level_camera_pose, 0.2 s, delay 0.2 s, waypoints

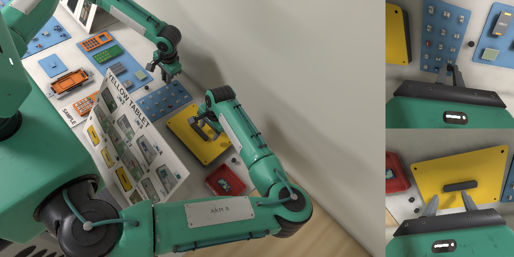R 160 884 486, 0 100 -1, -67 0 74, 58. L -6 872 703, 0 100 0, -67 0 75, 16. Base. Camera 948, 10 87 49, 99 -11 0
R540721372500600499433500574058 L499718426500600500433500575016 B500500500

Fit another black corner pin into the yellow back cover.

R562721362499600499433500574032 L519718411500600500434500575000
